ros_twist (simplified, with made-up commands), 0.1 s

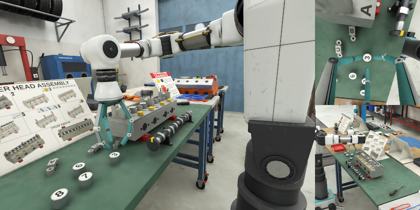R 428 58 850, 0 0 -100, -94 34 0, 43, tips 0 -28 199, 24 14 199, -24 14 199. Base. Camera 49 368 1083, 53 -82 -23, -84 -54 -4

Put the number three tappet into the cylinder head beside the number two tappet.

twist: {linear: {x: 0.006, y: -0.001, z: -0.105}, angular: {x: 0.00, y: 0.00, z: 0.00}}
gripper: {position: 0.053}
thumb: {thumb_x: 0.000, thumb_y: 0.000, thumb_z: 0.000}
index: {index_x: 0.000, index_y: 0.000, index_z: 0.000}
middle: {middle_x: 0.000, middle_y: 0.000, middle_z: 0.000}
cmd_vel: {linear: {x: 0.000, y: 0.000}, angular: {z: 0.00}}
